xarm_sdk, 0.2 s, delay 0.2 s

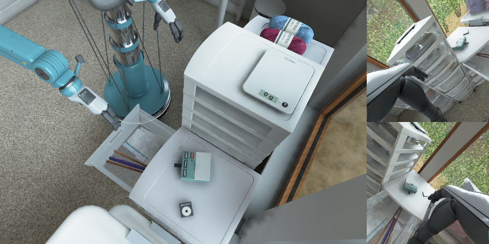R 345 -451 920, 0 0 -100, 100 0 0, 96, tips 15 -12 123, 21 106 124, 4 106 125. L 284 -6 904, 0 0 -100, -100 0 0, 96, tips 15 12 123, 21 -106 124, 4 -106 125. Camera 760 -630 1627, -23 39 -89, 83 56 3
right.set_servo_cartesian([345.0, -451.0, 919.6, -180.0, 0.1, 90.0])
right.set_gripper_position(850)
right.move_thumb(15.0, -12.0, 123.1)
right.move_index(21.2, 105.6, 124.3)
right.move_middle(4.0, 106.3, 125.3)
left.set_servo_cartesian([283.6, -5.9, 904.2, 180.0, 0.1, -90.0])
left.set_gripper_position(850)
left.move_thumb(15.2, 11.9, 123.1)
left.move_index(21.2, -105.6, 124.3)
left.move_middle(4.1, -106.2, 125.3)

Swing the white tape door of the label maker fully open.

right.set_gripper_position(759)
right.move_index(17.2, 105.6, 124.3)
right.move_middle(4.0, 62.0, 110.3)
